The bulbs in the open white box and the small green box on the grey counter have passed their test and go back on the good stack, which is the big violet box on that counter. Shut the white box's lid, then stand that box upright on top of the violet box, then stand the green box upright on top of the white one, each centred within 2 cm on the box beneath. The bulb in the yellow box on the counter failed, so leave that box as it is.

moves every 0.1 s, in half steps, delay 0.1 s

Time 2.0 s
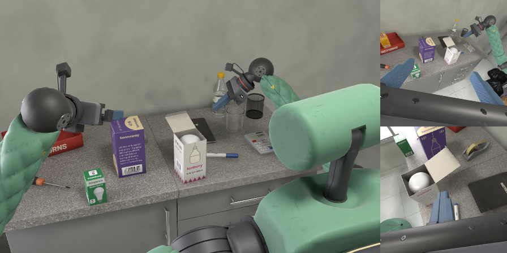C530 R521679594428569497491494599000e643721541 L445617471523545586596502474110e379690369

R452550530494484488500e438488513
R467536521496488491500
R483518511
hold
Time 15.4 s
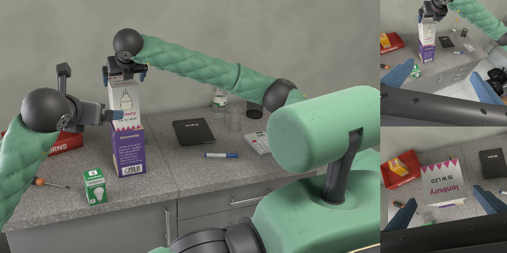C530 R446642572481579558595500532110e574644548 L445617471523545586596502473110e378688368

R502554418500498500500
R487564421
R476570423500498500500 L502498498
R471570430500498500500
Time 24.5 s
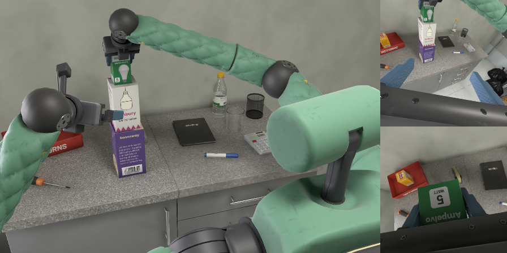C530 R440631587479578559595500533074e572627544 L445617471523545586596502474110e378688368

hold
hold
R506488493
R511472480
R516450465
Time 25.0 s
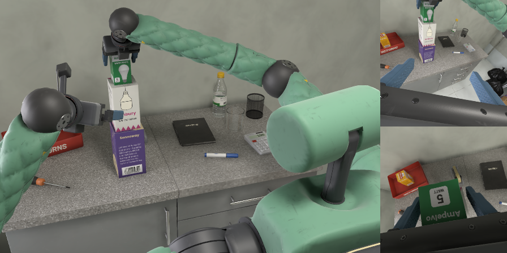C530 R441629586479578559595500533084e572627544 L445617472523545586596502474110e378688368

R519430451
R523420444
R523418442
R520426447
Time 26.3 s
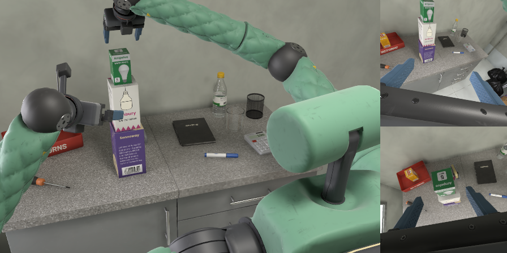C530 R447604569479578559595501533084e575612541 L445617471523545586596502474110e378688368

hold
hold
hold
hold
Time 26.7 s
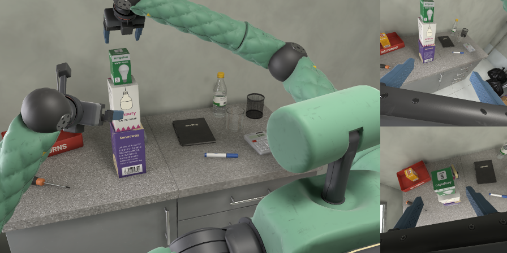C530 R447604568479578559595501533084e575612541 L445617471523545586596502474110e378688368

hold
hold
hold
hold
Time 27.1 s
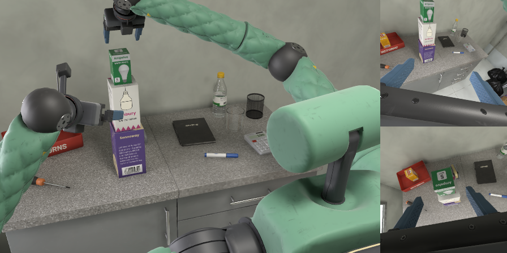C530 R447604569479578559595500533084e575612541 L445617471523545586596502474110e378688368

hold
hold
hold
hold
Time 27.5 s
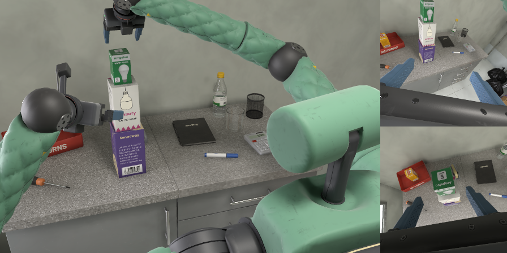C530 R447604569479578559595500533084e575612541 L445617471523545586596502474110e378688368

done
